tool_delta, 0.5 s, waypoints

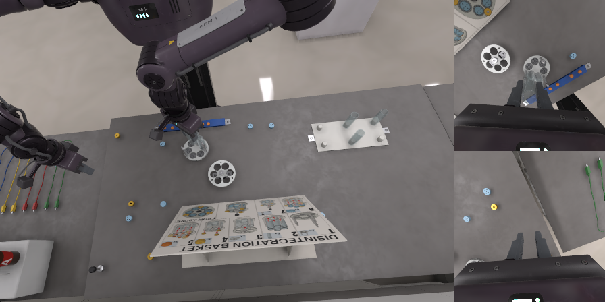R -500 634 226, 0 100 0, -95 0 31, 23. L -169 620 327, 0 100 0, -80 0 60, 25. Base. Camera 790, -8 92 39, 100 9 0

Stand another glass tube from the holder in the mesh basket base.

R500500500 L499500582500500500495 B500500500
